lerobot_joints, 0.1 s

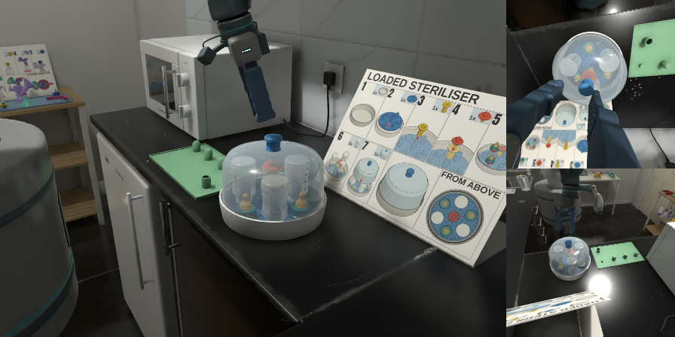R joints 7 29 119 -25 19 52, 549 -95 235, 23 -16 -96, 58 81 0, 45. Torso joints 414. Camera -10 -641 458, 64 65 -41, 71 -70 -1
{"j1.pos": 6.7, "j2.pos": 29.4, "j3.pos": 119.3, "j4.pos": -25.4, "j5.pos": 18.6, "j6.pos": 52.1, "grip.pos": 50, "t1.pos": 413.9}

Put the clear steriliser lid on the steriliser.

{"j1.pos": 6.6, "j2.pos": 23.2, "j3.pos": 127.0, "j4.pos": -27.4, "j5.pos": 17.4, "j6.pos": 54.2, "grip.pos": 89, "t1.pos": 413.9}
